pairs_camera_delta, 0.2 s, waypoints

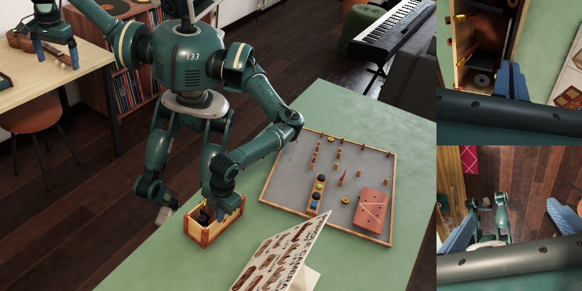R -489 -257 1134, -7 75 65, -95 -25 19, 110. L 2 213 1107, -6 75 66, 75 47 -47, 5. Base. Camera 976, 7 -75 -65

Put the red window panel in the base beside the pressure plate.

R: position x=+0 y=+1 z=+0 | L: position x=+0 y=+0 z=+0 rotation rx=-0.1 ry=-0.9 rz=-0.1 grip=+3 | base forward=+0 left=+0 turn_left=+0.0
